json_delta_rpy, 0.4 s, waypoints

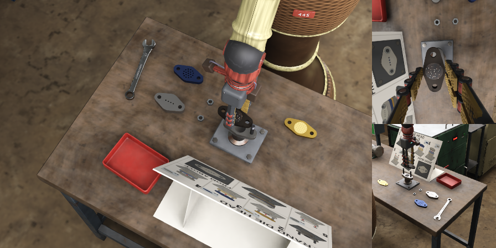R 557 -155 167, 0 0 -100, -94 35 0, 44. Camera 1139 -166 1356, -41 -8 -91, -15 99 -2

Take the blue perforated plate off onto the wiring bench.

{"arm": {"position": {"x": 58.2, "y": -150.7, "z": 5.8}, "rotation": {"roll": 0.3, "pitch": 0.3, "yaw": -2.3}, "grip": 0.25}}
